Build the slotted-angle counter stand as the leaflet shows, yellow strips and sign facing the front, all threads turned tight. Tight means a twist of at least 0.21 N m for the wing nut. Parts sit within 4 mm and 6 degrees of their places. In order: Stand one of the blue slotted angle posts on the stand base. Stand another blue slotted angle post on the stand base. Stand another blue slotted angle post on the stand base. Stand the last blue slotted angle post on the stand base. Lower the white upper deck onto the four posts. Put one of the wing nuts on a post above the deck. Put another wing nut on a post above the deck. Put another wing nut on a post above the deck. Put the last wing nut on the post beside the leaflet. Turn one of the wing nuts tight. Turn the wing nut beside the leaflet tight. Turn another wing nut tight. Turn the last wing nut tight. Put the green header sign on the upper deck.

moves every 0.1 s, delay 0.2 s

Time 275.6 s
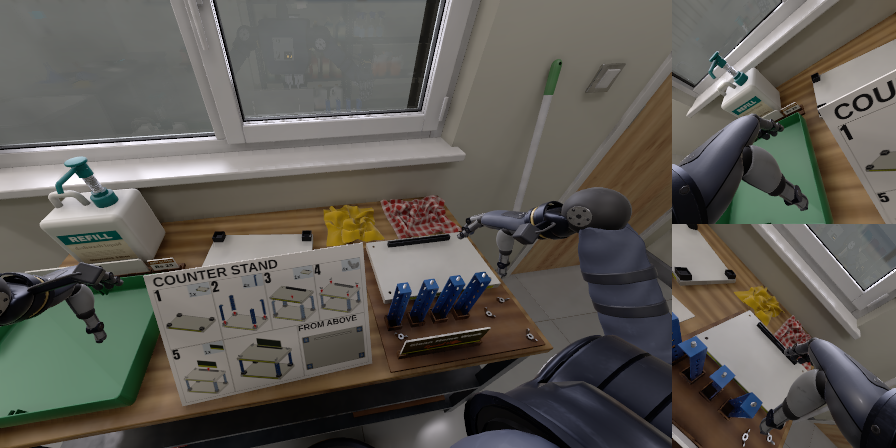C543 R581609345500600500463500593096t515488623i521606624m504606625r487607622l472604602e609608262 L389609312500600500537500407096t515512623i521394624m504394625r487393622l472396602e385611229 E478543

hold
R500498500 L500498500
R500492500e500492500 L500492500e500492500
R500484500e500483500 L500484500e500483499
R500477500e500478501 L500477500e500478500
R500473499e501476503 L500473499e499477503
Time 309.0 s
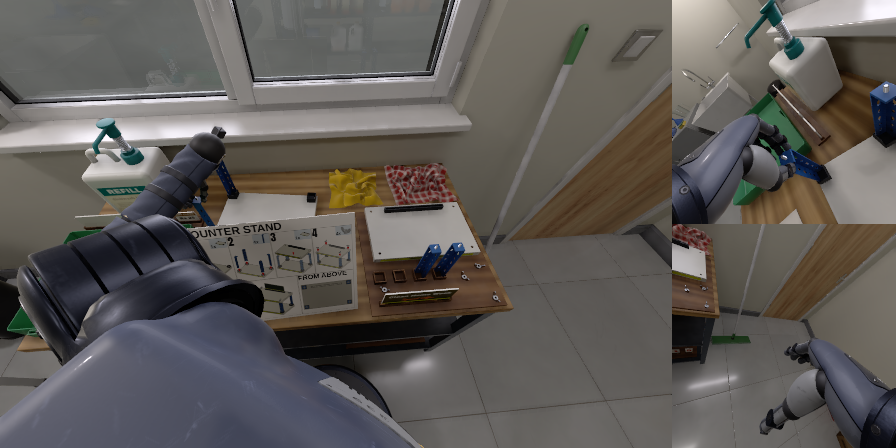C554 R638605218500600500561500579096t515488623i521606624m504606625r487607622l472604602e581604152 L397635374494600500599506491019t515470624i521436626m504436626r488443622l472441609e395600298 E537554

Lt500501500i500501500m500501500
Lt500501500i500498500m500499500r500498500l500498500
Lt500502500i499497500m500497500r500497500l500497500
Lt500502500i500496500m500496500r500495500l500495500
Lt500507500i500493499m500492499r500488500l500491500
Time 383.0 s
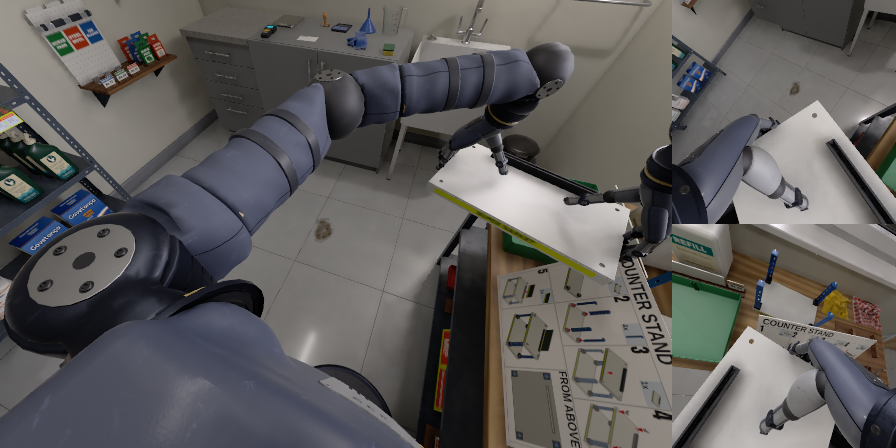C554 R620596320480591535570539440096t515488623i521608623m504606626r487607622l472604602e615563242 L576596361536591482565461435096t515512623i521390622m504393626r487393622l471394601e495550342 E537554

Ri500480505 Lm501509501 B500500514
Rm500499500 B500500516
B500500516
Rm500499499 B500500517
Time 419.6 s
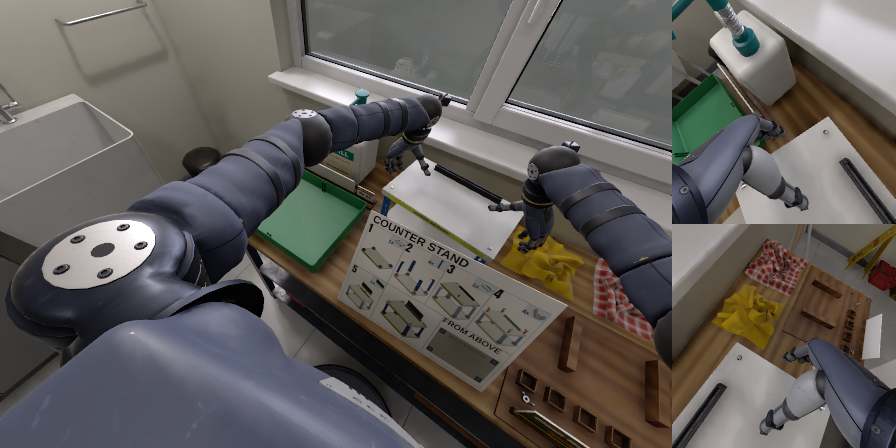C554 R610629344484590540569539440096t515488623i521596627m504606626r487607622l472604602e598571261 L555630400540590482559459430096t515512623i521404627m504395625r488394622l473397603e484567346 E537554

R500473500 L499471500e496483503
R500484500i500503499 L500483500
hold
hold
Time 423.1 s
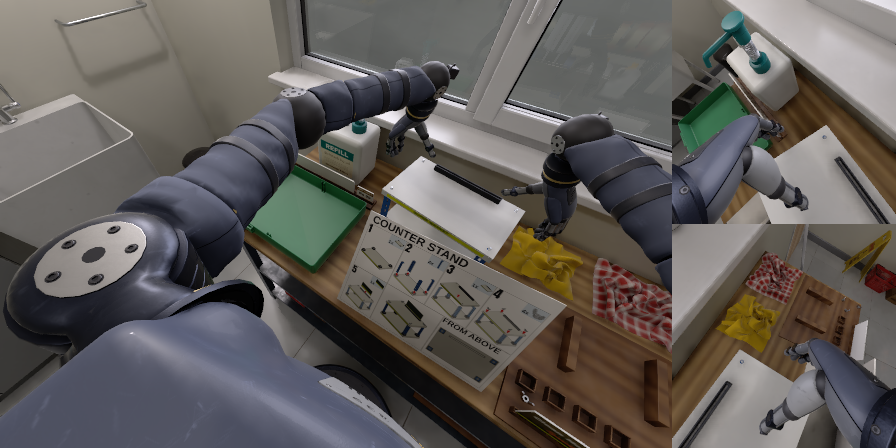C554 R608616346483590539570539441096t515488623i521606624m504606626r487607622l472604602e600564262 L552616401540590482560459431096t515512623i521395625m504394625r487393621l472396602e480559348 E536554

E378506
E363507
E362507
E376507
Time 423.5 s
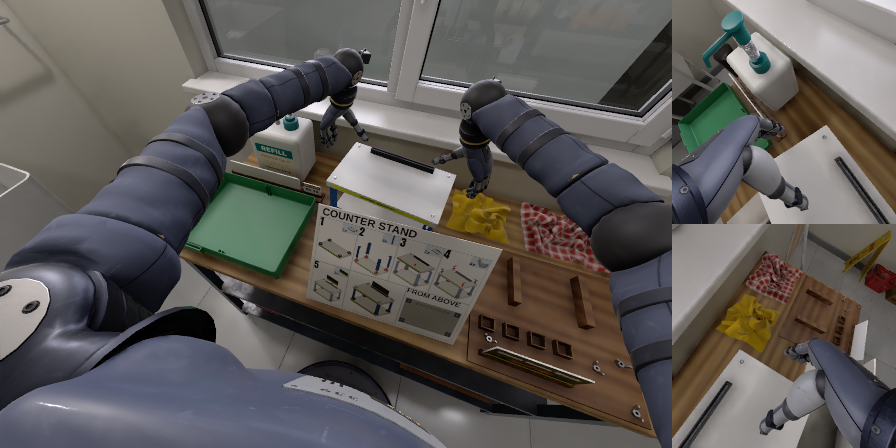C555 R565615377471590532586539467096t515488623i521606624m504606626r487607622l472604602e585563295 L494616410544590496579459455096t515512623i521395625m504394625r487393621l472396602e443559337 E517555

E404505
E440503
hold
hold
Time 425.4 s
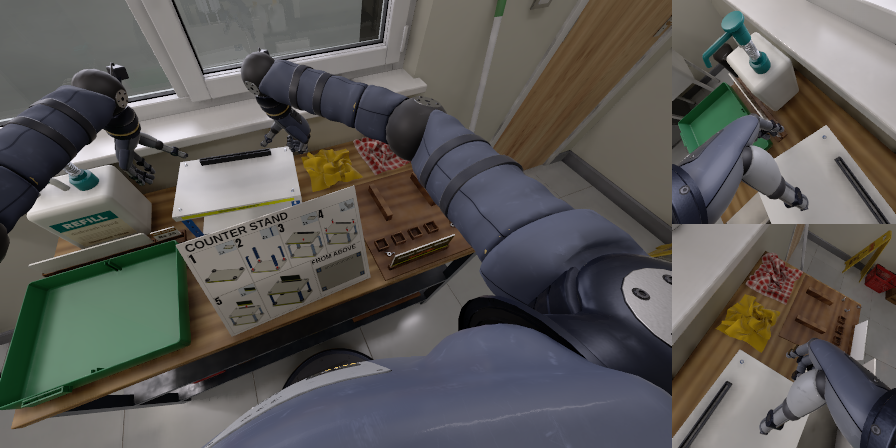C557 R464615390458590508588539525071t515488623i515604624m506544577r490540570l479537567e529563336 L387615373537590524591459512096t515512623i521395625m504394625r487393621l472396602e391558284 E480557

Rl500500498
R503501500t500507501i500493501 L500499498500501500500
R509502499500500499500t500512501i500488501 L499498494500504501500
R518505497500500498500t500513501i500488500 L497495486500509502500
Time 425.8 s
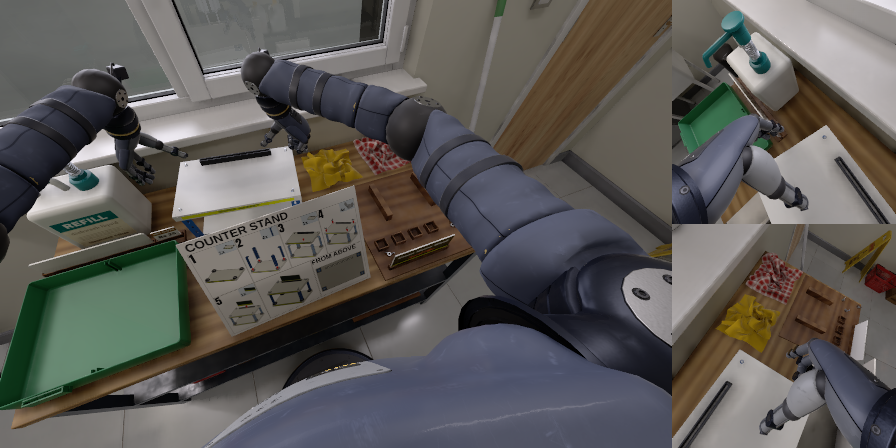C557 R464615389458590508588539526071t515488623i515604624m506544574r490540567l479539561e529563336 L387615373537590524591459512096t515512623i521395625m504394625r487393621l472396602e391558284 E480557

R529509494499499497500t500511498 L495492476499516504500
R540513492499499496500t500511492i500492489 L493489467499521505500
R549516491499498496500t500514483i500488482 L492486460498525505500
R554517490499498495500i501489484 L492485457498528506500
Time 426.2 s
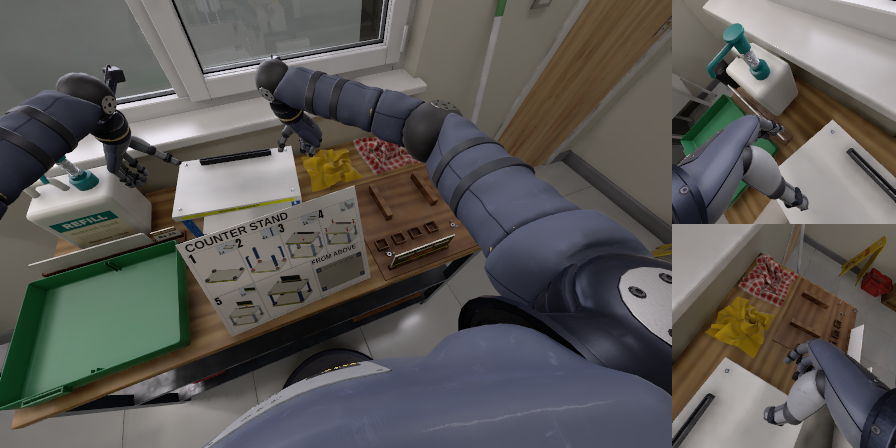C557 R474618388461592507590536526048t515503624i515590625m506544574r490540567l478539560e537565337 L386613366537592516593463496096t515512623i521396625m504394625r487393621l472396602e384558277 E480557

R555517490499499495500t501511489i501491491e548506496 L492485456499529507500e470489456
R554518491499499495500t501510496i501490498e546503494 L492486456500529506500
R554518491499498495500t501510499i500495500 L492486456500529506500
R554518490499498495500t500503500i500495500 L492486456501528506500
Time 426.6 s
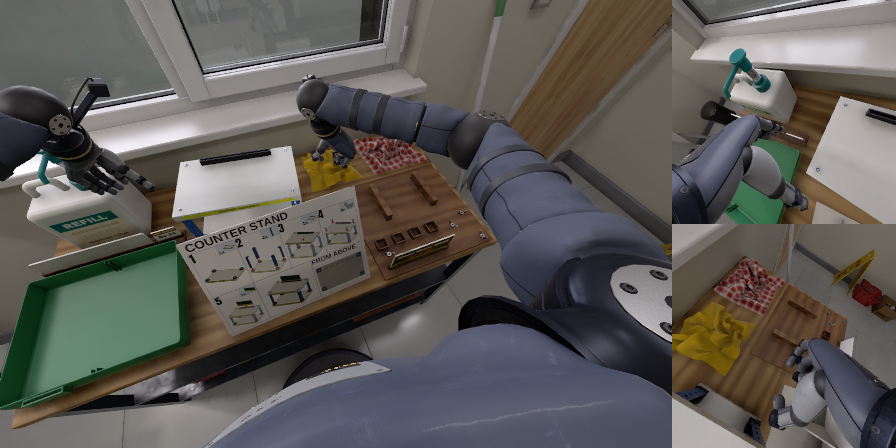C557 R500626383468595505591529528024t516520607i516573608m506544574r490540567l478539560e562569336 L381606344530595500585473454096t515512623i521396625m504394625r487393621l472396602e367553254 E480557

R554518490499499494500i500497500 L492485456502528506500
R554518490499499494500 L492485455502528506500
R554518490499498495500t500502500e538497484 L492485455502529506500
R554517491500498495500t500501499i500498499r500500499 L492486455503529505500
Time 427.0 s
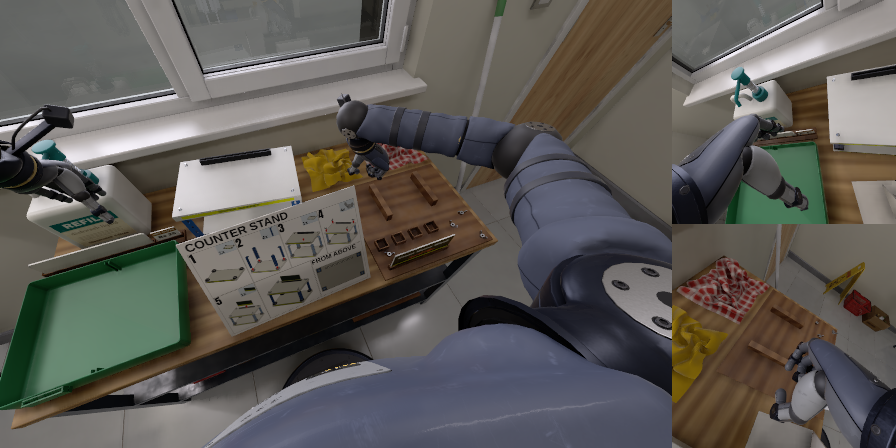C557 R520633379475597503593523529018t517523607i517569608m506544574r490540567l478539560e576571331 L378601328520598493564481426096t515512623i521396625m504394625r487393621l472396602e361552238 E480557

R554517491500499495500t501505498i501495498m500500498r500500498l501500498 L492486455504529504500
R552517490499499495500t500500499i500499499m500500501r500500499l501500500 L492486454505528504500
R550517491499499495500t501501500i500501500m500500501 L492486454505528504500
R547516492500499495500t500500501r500500501 L492487456505527503500
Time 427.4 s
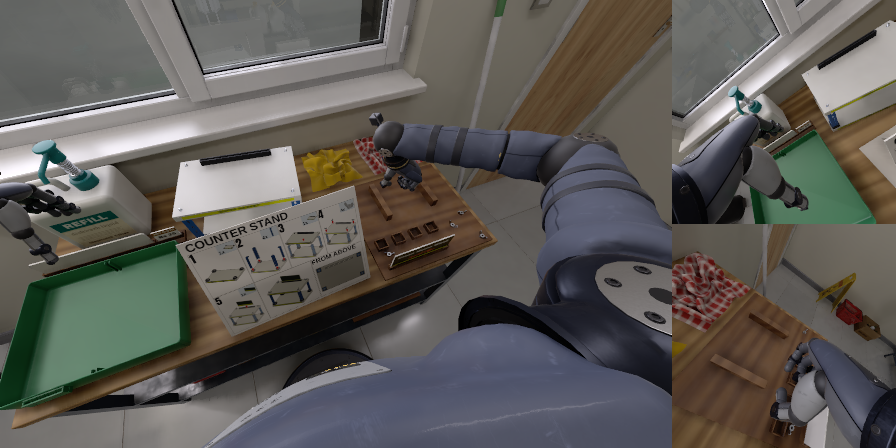C557 R544641375482598502594517531013t517526606i518565607m506544573r490540565l479539559e592570324 L374595308508599492529490405096t515512623i521396625m504394625r487393621l472396602e359550213 E480557

R544514492500499495500 L492488461505525502500
R542514492499499496500e519493485 L494491470504520502500
R541514493499499496500e517492486 L496494480502513501500
R540513494500499496500 L497497489501508501500
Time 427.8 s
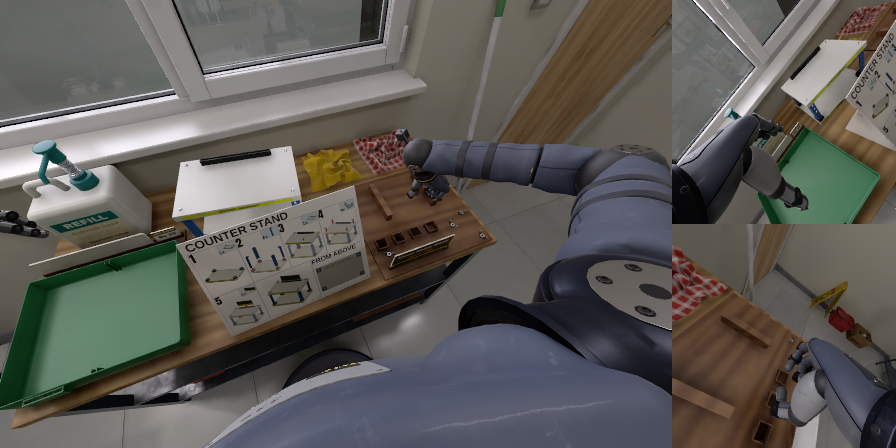C557 R566648371489599501594510533014t517526606i517567607m506544574r490540566l479539560e604568314 L370589290501600499488499401096t515512623i521396625m504394625r487393621l472396602e366548187 E480557

R540513494500499496500 L498499496
R540513493500499496500
R540514492500499496500 L500500500
R536514493500499496500
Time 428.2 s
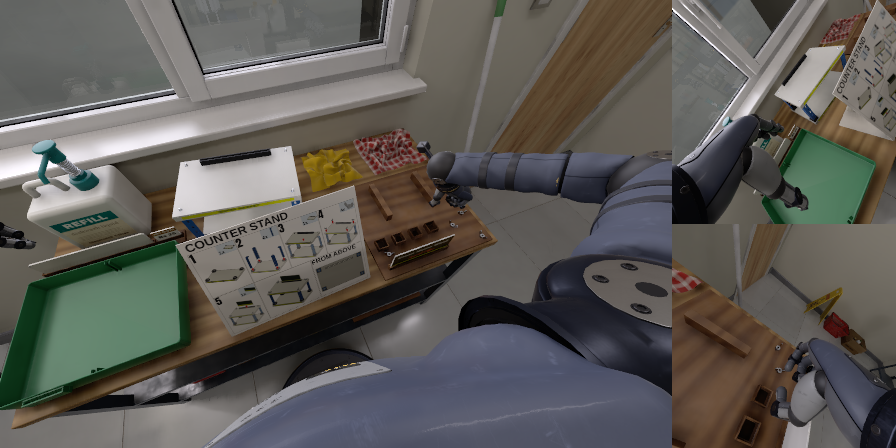C557 R581653368494600500594505534014t517527606i517567607m506544574r490540566l479539560e609566309 L369588286500600500481500402096t515512623i521396625m504394625r487393621l472396602e367548184 E480557

R531516495500499497500
R523518496500499498500
R514521497
R507523499500500499500
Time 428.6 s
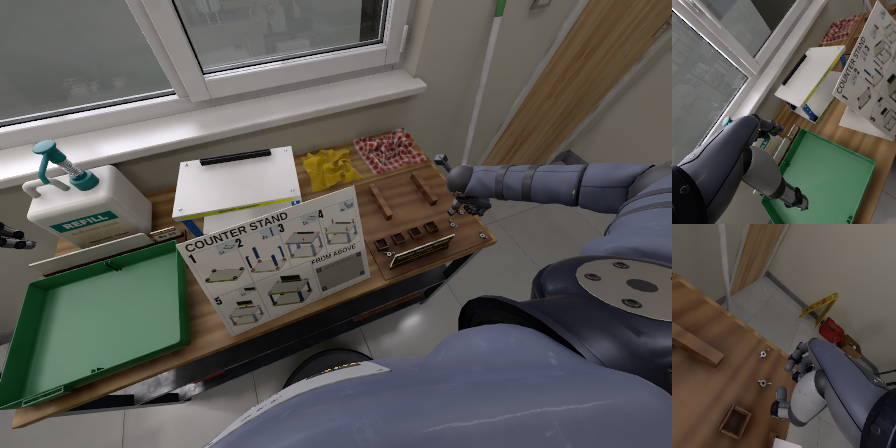C557 R596660365499600500593501536014t517527606i517567607m506544574r490540566l479539560e613565304 L369588286500600500482500402096t515512623i521396625m504394625r487393621l472396602e367548184 E480557

R502521500
R500517500
R499511500
R500507500
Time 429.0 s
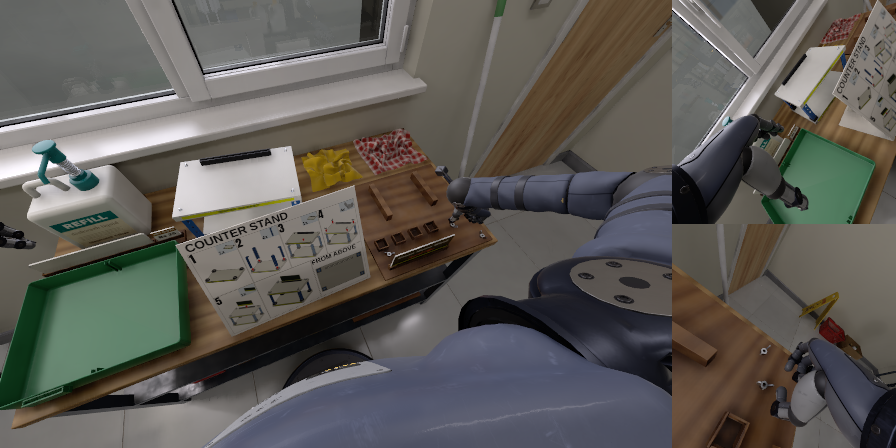C557 R599669365500600500593500536014t517527606i517567607m506544574r490540566l479539560e612569305 L369588286500600500482500402096t515512623i521396625m504394625r487393621l472396602e367548184 E480557

hold
hold
hold
hold
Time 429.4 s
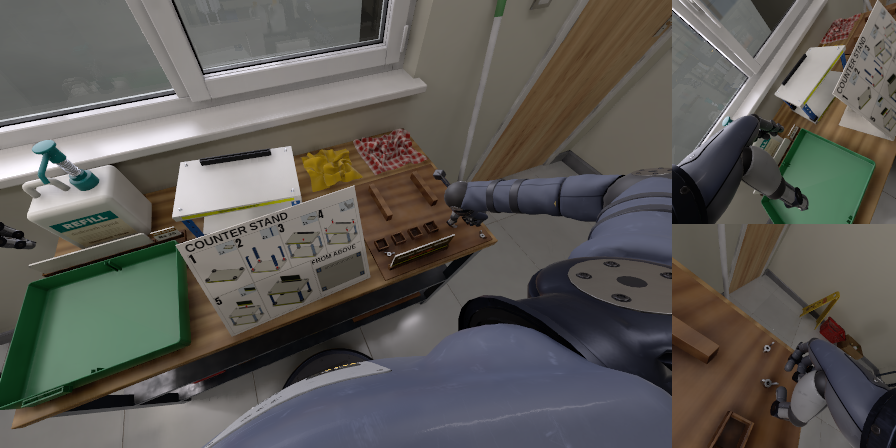C557 R599672365500600500593500536014t517527606i517567607m506544574r490540566l479539560e611571306 L369588286500600500482500402096t515512623i521396625m504394625r487393621l472396602e367548184 E480557

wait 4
R500502500
R499506501500499500500
R498511502500498500500e494504506
R498515503500498500500
R497516503500498500500
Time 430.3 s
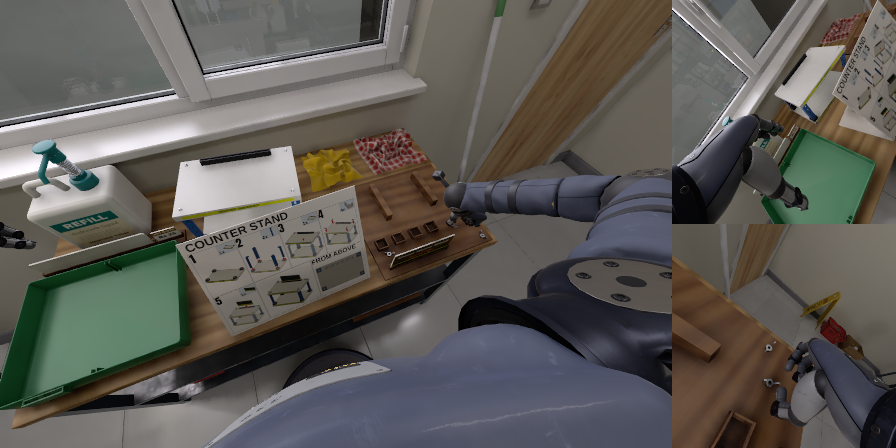C557 R599674365500600500593500537014t517527606i517567607m506544574r490540566l479539560e610572306 L369588286500600500482500402096t515512623i521396625m504394625r487393621l472396602e367548184 E480557

R499517501500498500500
R499514501
R500509500
R500505500
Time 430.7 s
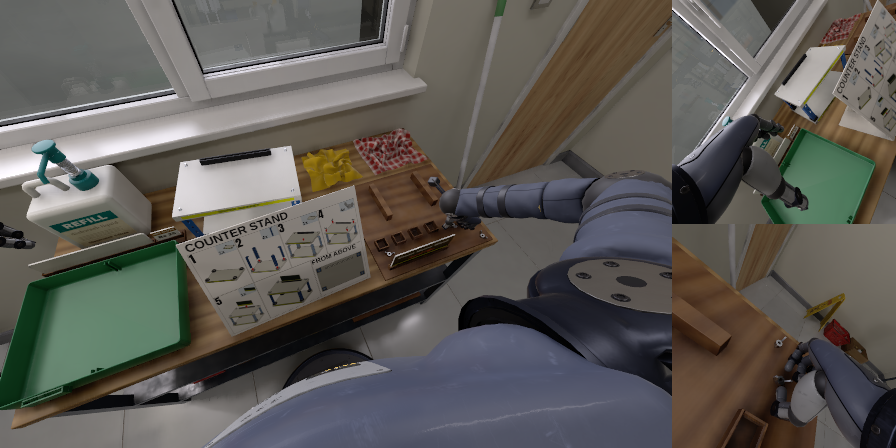C557 R598680366500600500592500540014t517527606i517567607m506544574r490540566l479539560e607575309 L369588286500600500482500402096t515512623i521396625m504394625r487393621l472396602e367548184 E480557

R500503500
R500501500
hold
Rt500504500i500496501
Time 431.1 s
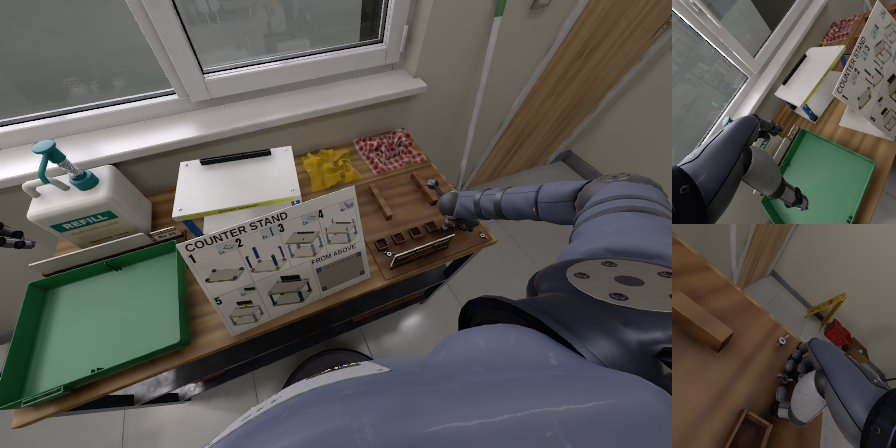C557 R598682366500600500592500540014t517527606i517567607m506544574r490540566l479539560e606577309 L369588286500600500482500402096t515512623i521396625m504394625r487393621l472396602e367548185 E480557

Rt500505500
Ri500495500
Ri501494500
hold
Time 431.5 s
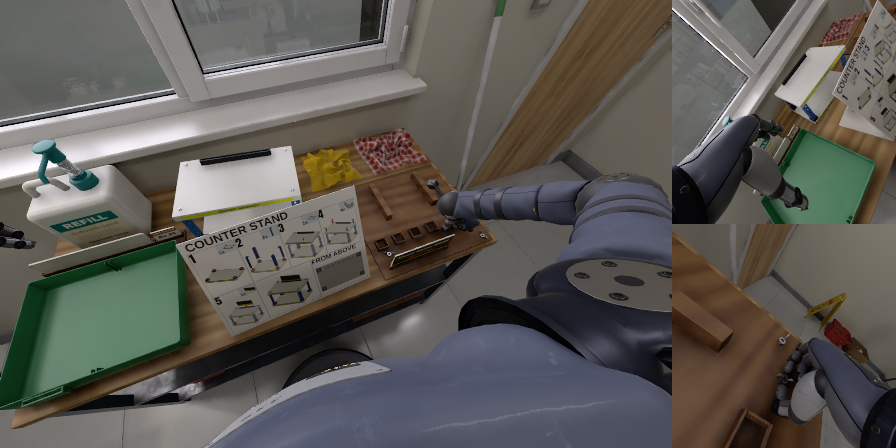C557 R598682366500600500592500540008t517531607i518564608m506544574r490540566l479539560e606577309 L369588286500600500482500402096t515512623i521396625m504394625r487393621l472396602e367548184 E480557

Rt501501500i501495500
Rt500502500i500494500
Rt500503500i500494500
Rt500501500i500499500
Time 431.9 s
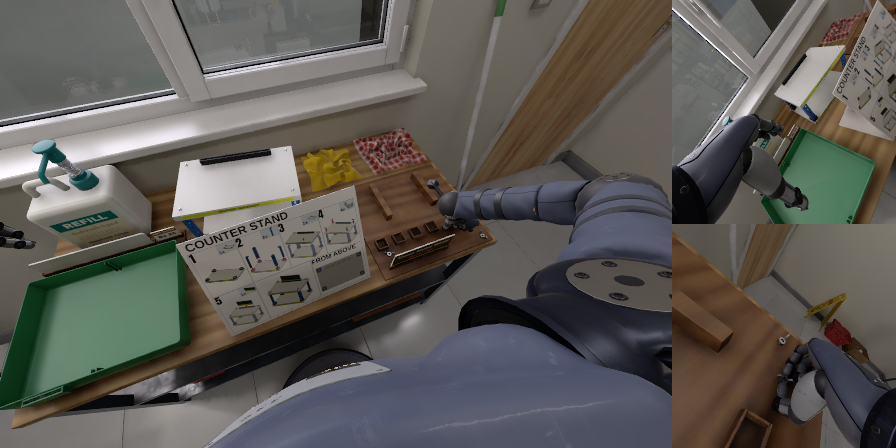C557 R598682366500600500592500540004t518532607i518558608m506544574r490540566l479539560e606577309 L369588286500600500482500402096t515512623i521396625m504394625r487393621l472396602e367548184 E480557

Rt501501498i501498498r500500499l500500499
Rt501504497i501496496m500500497r500500497l500500498
Rt501506497i501494496l500500497
Rm500500497r500500497l501500497
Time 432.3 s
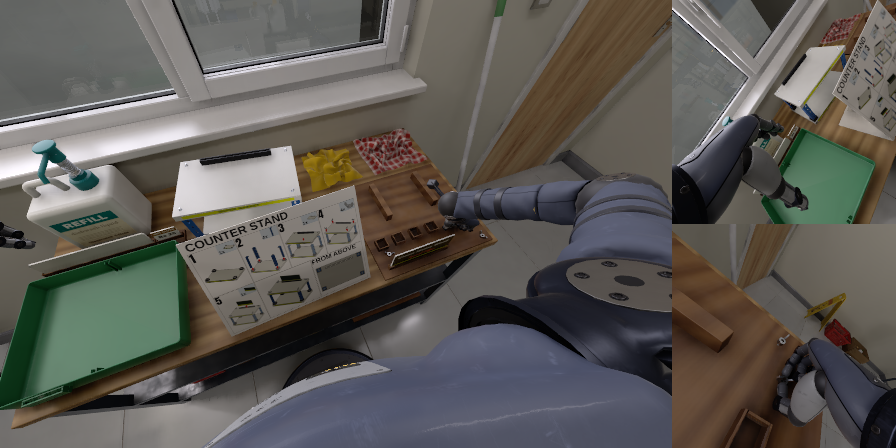C557 R598682366500600500592500540002t518533606i519557608m506544574r490540565l479539559e606577309 L369588286500600500482500402096t515512623i521396625m504394625r487393621l472396602e367548184 E480557

Ri501493497m500500497r500500497
Rm500500497r500500497l501501497
Rm500500497r500500497
Rm500500497r500500497l500500498
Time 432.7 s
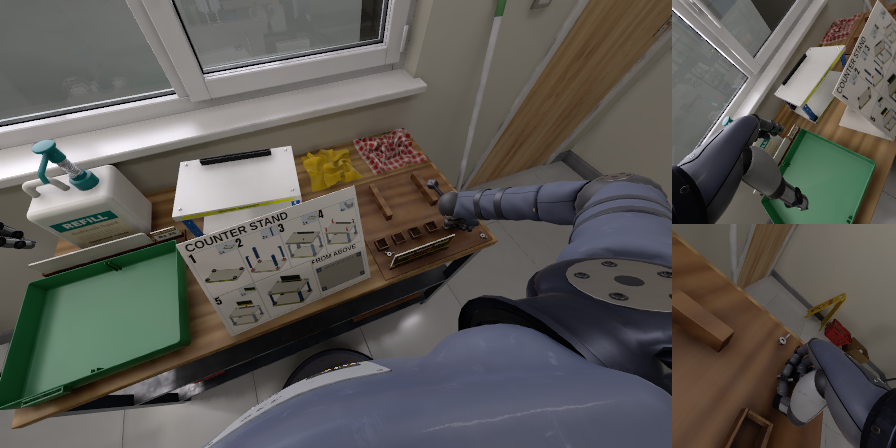C557 R598682366500600500592500540002t518534606i518557608m506544569r490540561l479539556e606577309 L369588286500600500482500402096t515512623i521396625m504394625r487393621l472396602e367548184 E480557

Rm500500497l500500498
Rm500500497r500501497l500500498
hold
Rm500501497l500501499
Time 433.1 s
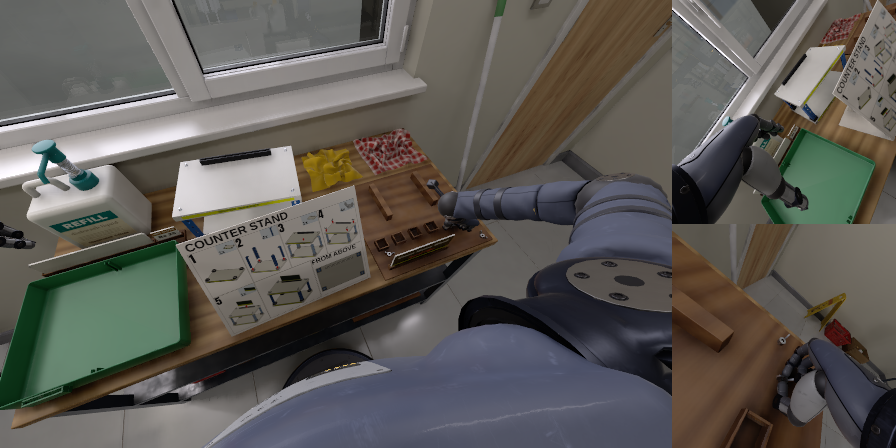C557 R598682366500600500592500540002t518534606i518557608m506544566r491540559l479540553e606577309 L369588286500600500482500402096t515512623i521396625m504394625r487393621l472396602e367548184 E480557

hold
Rr499501499l500501499
hold
hold
R500497500
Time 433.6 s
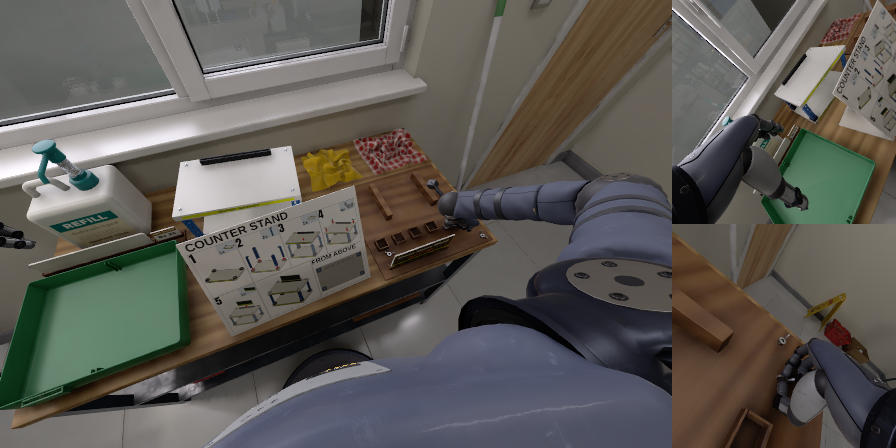C557 R598682366500600500592500540002t518534606i518557608m506545563r490542556l479541551e606577309 L369588286500600500482500402096t515512623i521396625m504394625r487393621l472396602e367548184 E480557

R500492500r500501499l500501499
R500484501
R497476503500499500500
R491469508500498500500
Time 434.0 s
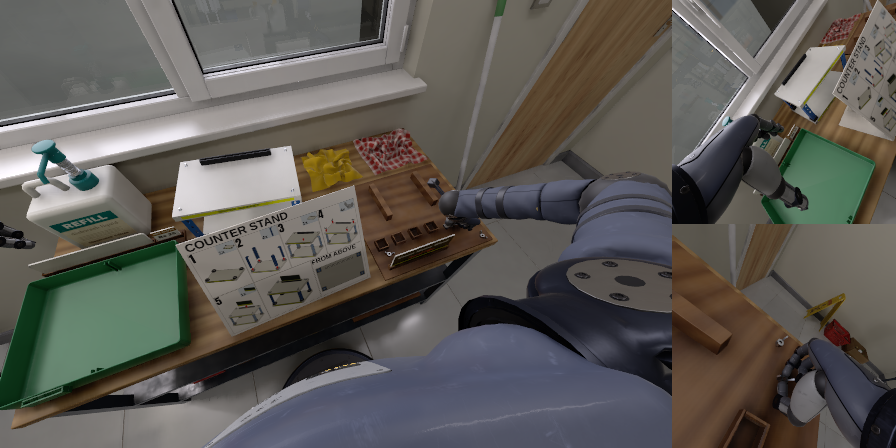C557 R598680366500600500592500540002t518534606i518557608m506545563r490542556l478542551e606576309 L369588286500600500482500402096t515512623i521396625m504394625r487393621l472396602e367548184 E480557

R483466515500496500500
R474466524500494500500
R467467531500492500500e489493515
R463468535500490500500
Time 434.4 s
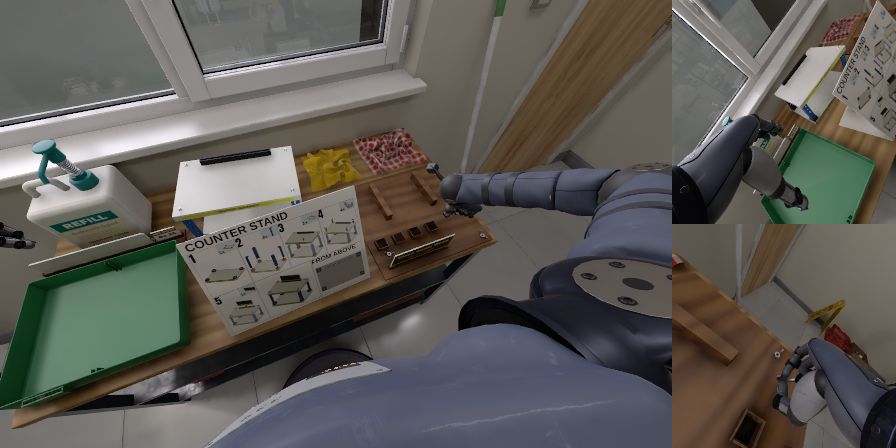C557 R593667371500600500590500544002t518534606i518557608m506545563r490543555l478542550e609571308 L369588286500600500482500402096t515512623i521396625m504394625r487393621l472396602e367548185 E480557

R462468536500490500500
R461469536500490500500
R461468536500490500500
R461468536500490500500
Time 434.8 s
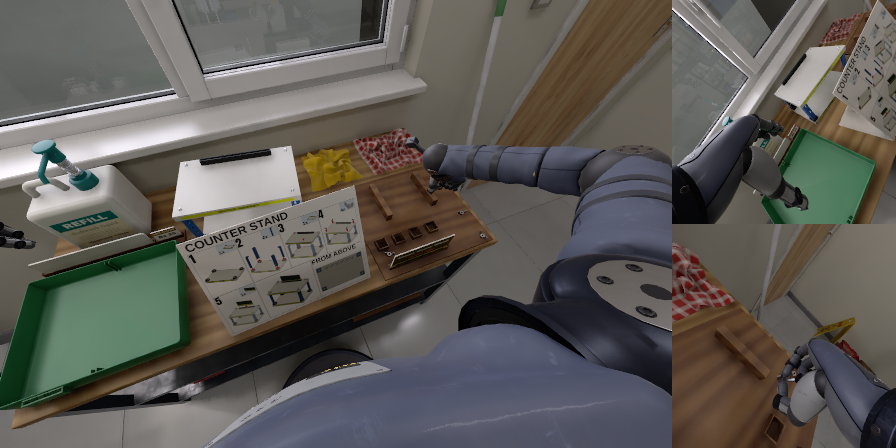C557 R575651388500600500582500557002t518534606i518557608m506545563r490543555l478542550e601568317 L369588286500600500482500402096t515512623i521396625m504394625r487393621l472396602e367548184 E480557

R461468537500490500500e472493522
R461469537500491500500e469492522
R461468536501491500500e468491521
R461468536501490500500
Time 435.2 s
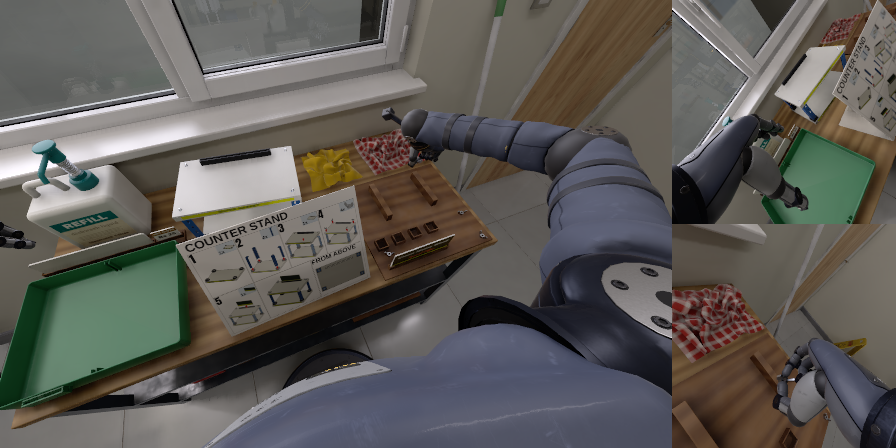C557 R558638404500600500573500569002t518534606i518557608m506545563r490543555l478542550e589566326 L369588286500600500482500402096t515512623i521396625m504394625r487393621l472396602e367548184 E480557

R463469535500490500500
R466472532500491500500
R471477527501493500500
R480483519501495500500
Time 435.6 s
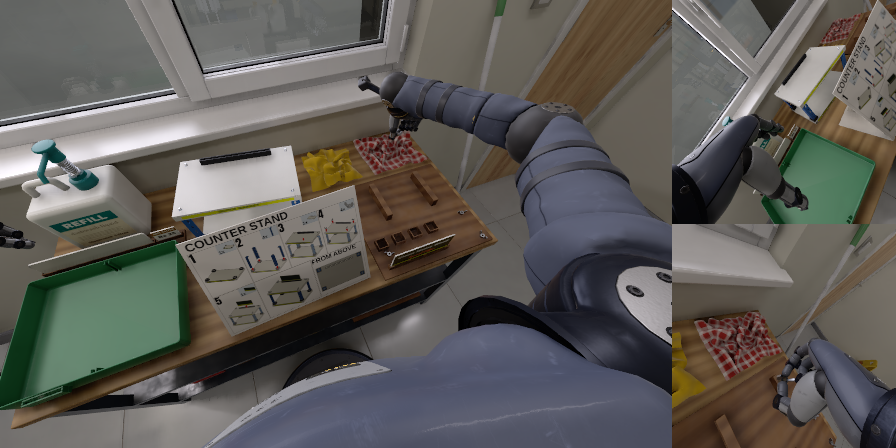C557 R545626417500600499564501577002t518534606i518557608m506545563r490543555l478542550e578563332 L369588286500600500482500402096t515512623i521396625m504394625r487393621l472396602e367548184 E480557

R488489511501497500500
R495495504
R499499501
hold
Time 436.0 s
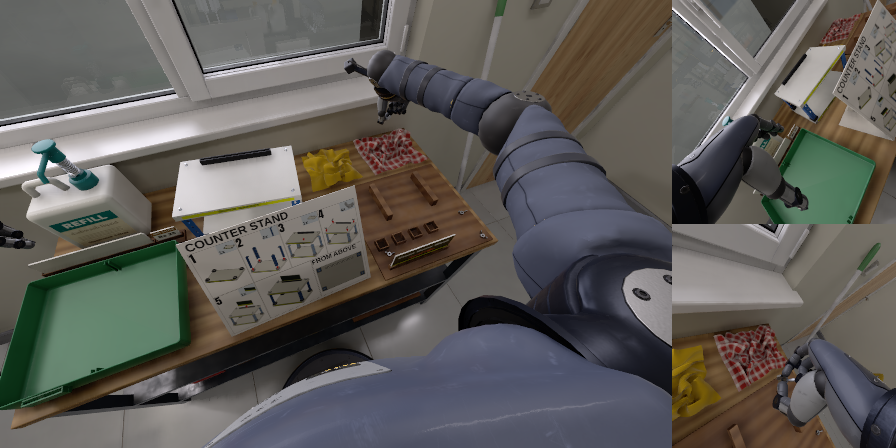C557 R537619425500600500558500581002t518534606i518557608m506545563r490543555l478542550e566561336 L369588286500600500482500402096t515512623i521396625m504394625r487393621l472396602e367548184 E480557

hold
hold
B500500501
B500500508
B500500519
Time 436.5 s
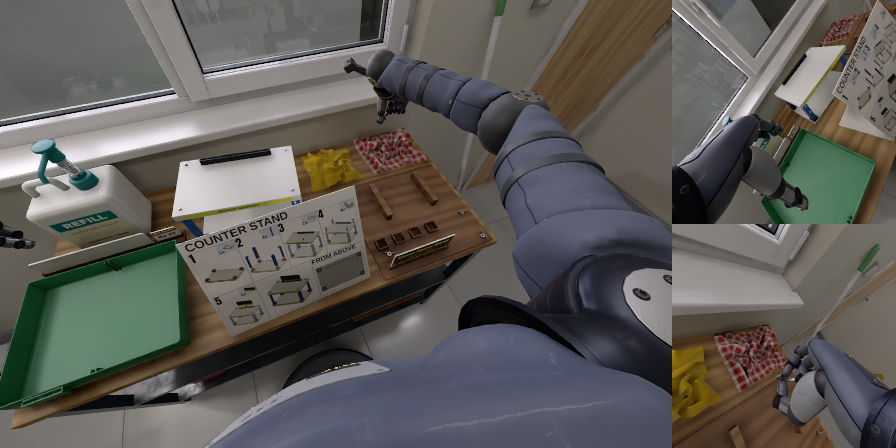C557 R537620425500600500558500581002t518534606i518557608m506545563r490543555l478542550e566561336 L369588286500600500482500402096t515512623i521396625m504394625r487393621l472396602e367548184 E480557

B500500532
R497499499 L498500498 B500500543
B500500553
R498499500 B500500561
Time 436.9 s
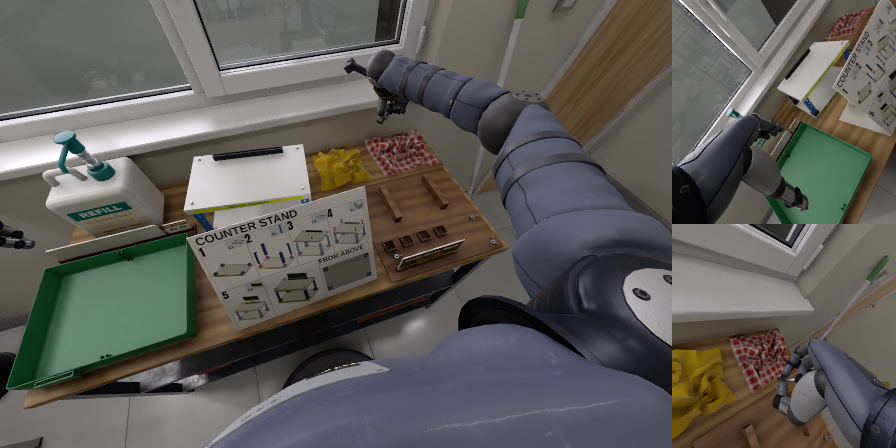C557 R536620424500600500558500581002t518534606i518557608m506545563r490543555l478542550e566561336 L369588286500600500482500402096t515512623i521396625m504394625r487393621l472396602e367548184 E480557

L500500499 B500500568
R499500500500499500500 B500500573
L500500499 B500500577
B500500579
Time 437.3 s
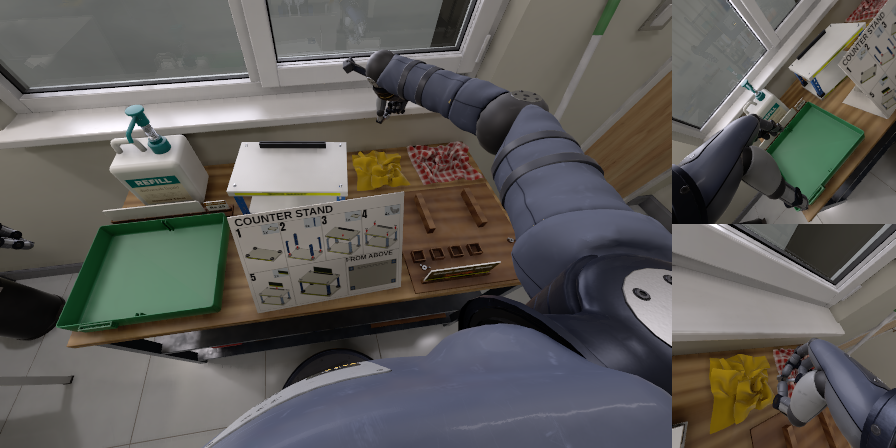C557 R536620425500600500558500581002t518534606i518557608m506545563r490543555l478542550e569561335 L369588286500600500482500402096t515512623i521396625m504394625r487393621l472396602e366548188 E480557

B500500579
B500500577
B500500573
B500500567
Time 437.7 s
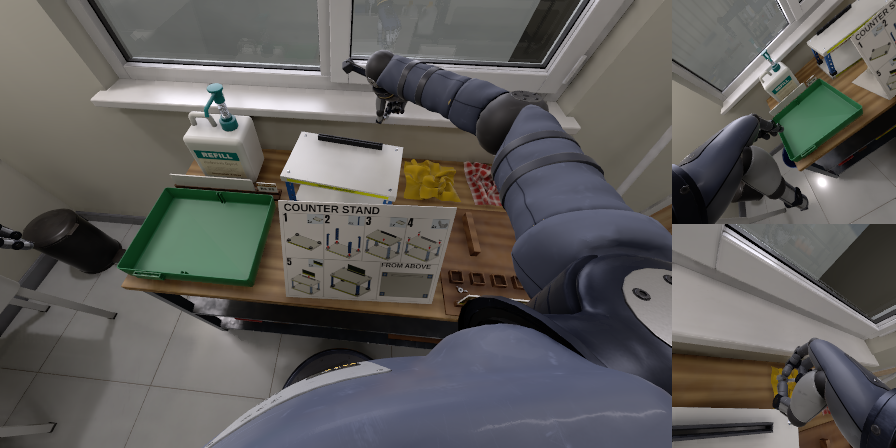C557 R536620425500600500558500582002t518534606i518557608m506545563r490543555l478542550e566561337 L369588286500600500482500402096t515512623i521396625m504394625r487393621l472396602e367548184 E480557

B500500559
B500500550
R502500500t499505497 B500500541
L501499501 B500500530
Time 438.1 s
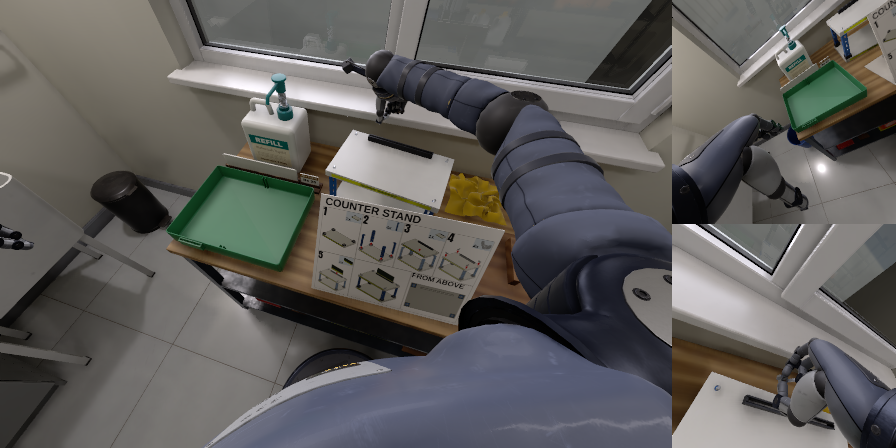C557 R536620425500600500558500582002t518534606i518557608m506545563r490543555l478542550e568561335 L369588286500600500482500402096t515512623i521396625m504394625r487393621l472396602e367548187 E480557

R502500500 B500500517
R503500500 L502500502
hold
hold
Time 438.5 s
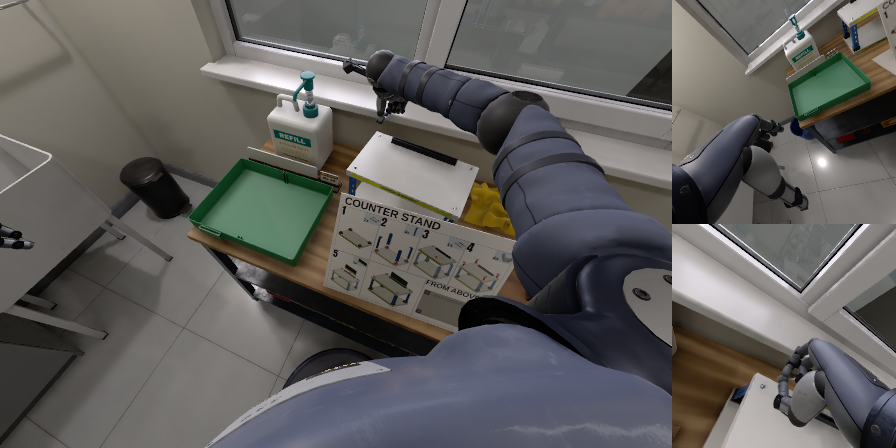C557 R536619425500600500558500582002t517534606i518557608m506545563r490543555l478542550e567561337 L369588286500600500482500402096t515512623i521396625m504394625r487393621l472396602e367548185 E480557

hold
hold
hold
hold
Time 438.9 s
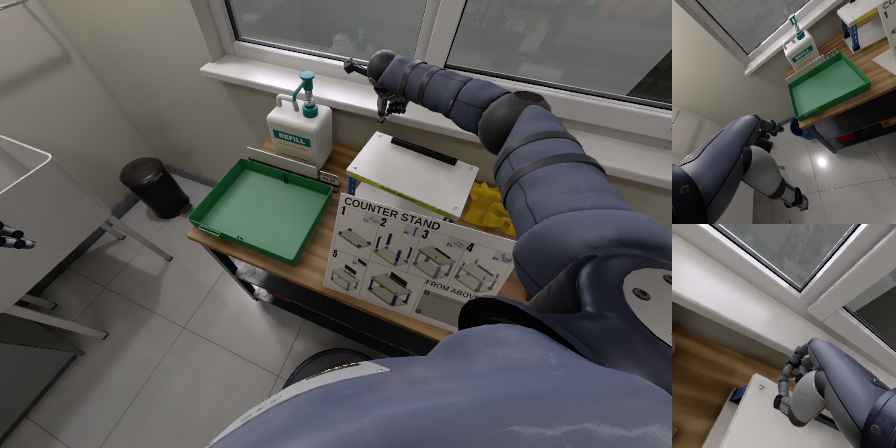C557 R537620425500600500558500582002t517534606i518557608m506545563r490543555l478542550e567561336 L369588286500600500482500402096t515512623i521396625m504394625r487393621l472396602e367548184 E480557

hold
hold
hold
hold
hold
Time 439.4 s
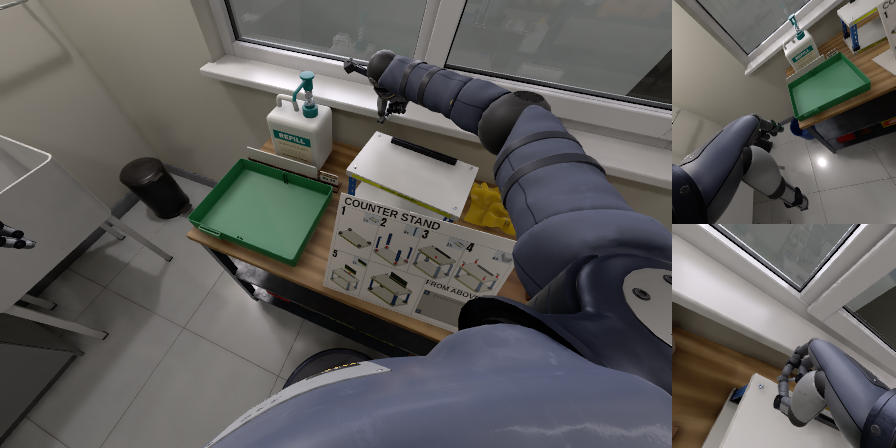C557 R537620425500600500558500582002t517534606i518557608m506545563r490543555l478542550e567561336 L369588286500600500482500402096t515512623i521396625m504394625r487393621l472396602e367548184 E480557

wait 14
R500502500
R499504500
R498509500
R498512500
R498514500
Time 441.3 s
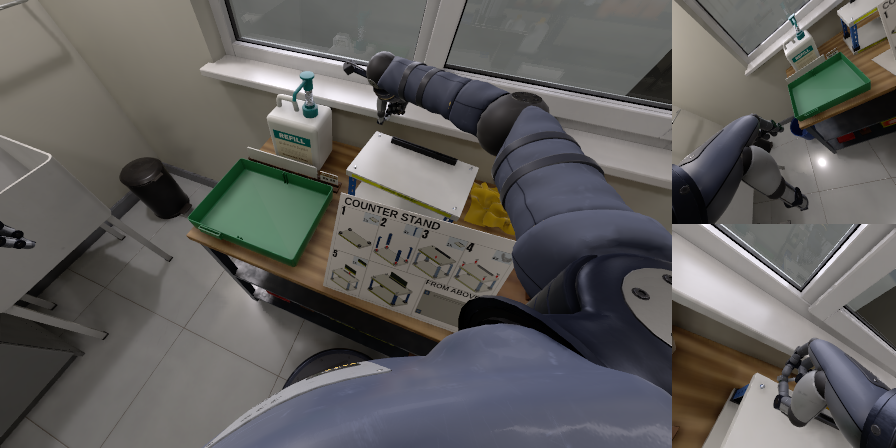C557 R536621425500600500558500582002t517534606i518557608m506545563r490543555l478542550e566562336 L369588286500600500482500402096t515512623i521396625m504394625r487393621l472396602e367548184 E480557

R498513500
R498510500
R498506499
hold
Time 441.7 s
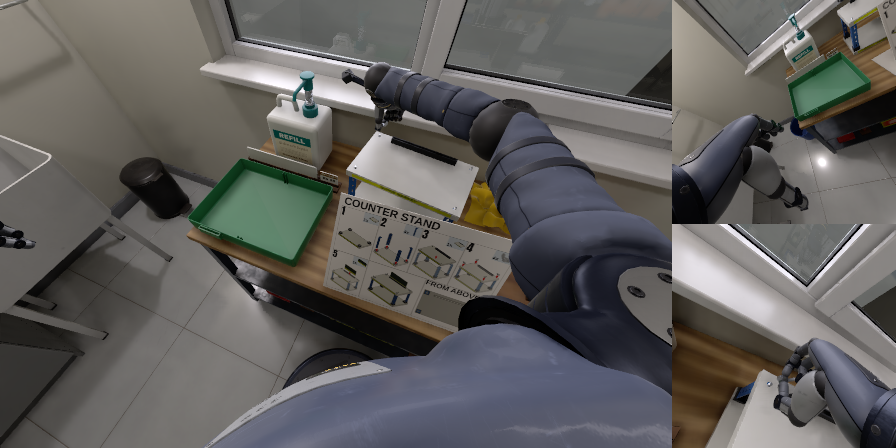C557 R536627425500600500558500582002t517534606i518557608m506545563r490543555l478542550e564564336 L369588286500600500482500402096t515512623i521396625m504394625r487393621l472396602e367548184 E480557

R500501500t501504498
hold
hold
hold
